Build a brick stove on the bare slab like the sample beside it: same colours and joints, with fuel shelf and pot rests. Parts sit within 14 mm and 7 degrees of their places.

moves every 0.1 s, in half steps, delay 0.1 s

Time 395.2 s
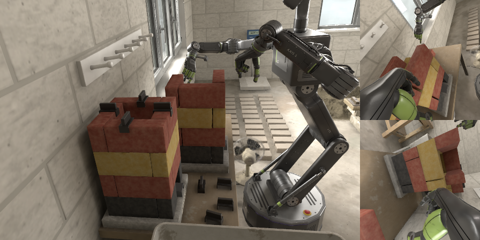C526 R498629650452587491519500402044t515507625i515587626m506543574r490540566l479539559e580591709 L563584523500600501560500420043t515493624i515413625m506457574r490460566l479461559e628578469

R489584520500538497500e513522507
R492590514500536497500
R495596509500530497500
R497600503500520497500
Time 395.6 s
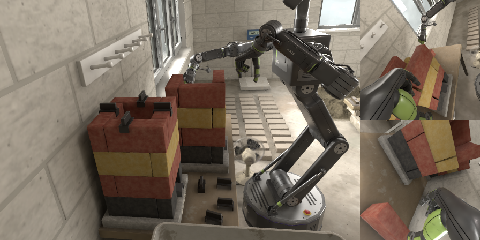C526 R495648655454589504491500400044t515507625i515587626m506543574r490540566l479539559e584596710 L564584523500600501560500420043t515493624i515413625m506457574r490460566l479461559e628577469

R500586503500512500500
R503564500500504500500
R503536500
hold
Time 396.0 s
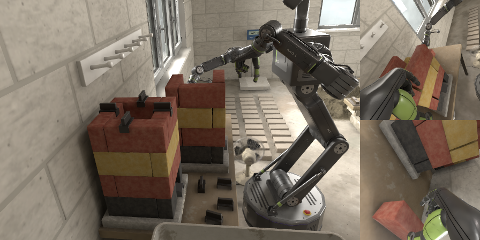C526 R495666655455589508484500401044t515507625i515587626m506543574r490540566l479539559e584604707 L563584523500600501560500420043t515493624i515413625m506457574r490460566l479461559e628578469

hold
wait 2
L503498503
L503500506
hold
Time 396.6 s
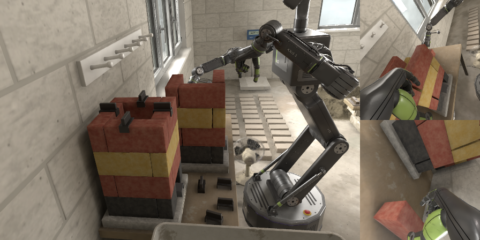C526 R495666655455589507484500401044t515507625i515587626m506543574r490540566l479539559e584605706 L564584523500600501560500420043t515493624i515413625m506457574r490460566l479461559e628578469

hold
hold
R503512500
R504526498500502500500
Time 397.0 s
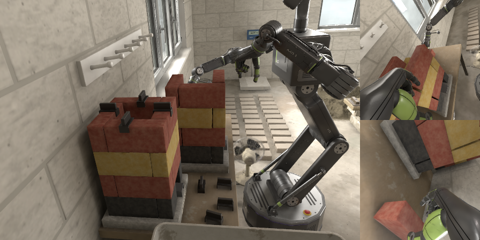C526 R495666655455589508484500401044t515507625i515587626m506543574r490540566l479539559e584605706 L564585523500600501560500420043t515493624i515413625m506457574r490460566l479461559e628578469

R504538496e497514489
R503542497e498520485
R503538500e498520485
R503528500499500501500e500514489
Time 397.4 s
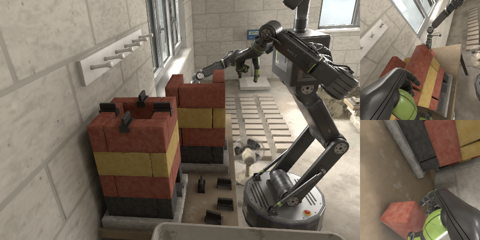C526 R496675654455589508483500401044t515507625i515587626m506543574r490540566l479539559e584609704 L564585523500600501560500420043t515493624i515413625m506457574r490460566l479461559e628578469

R503514500
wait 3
Rt500503500i501497500
hold
Rt500503500i500496500
Rt500503500i500496500
